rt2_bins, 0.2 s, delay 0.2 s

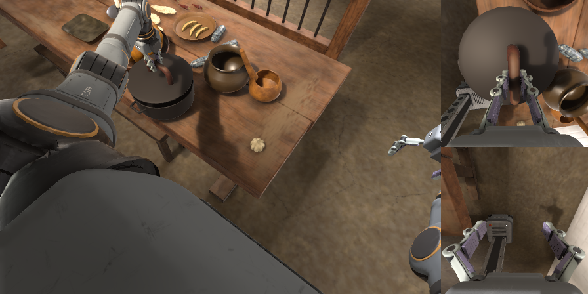R 642 -215 234, 0 0 -100, 0 -100 0, 106. L 502 648 208, 11 10 -99, 99 -2 11, 20. Camera 109 44 839, 37 29 -88, 61 -79 0

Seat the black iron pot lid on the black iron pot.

0 128 128 128 128 128 128 0 128 128 124 128 128 128 255
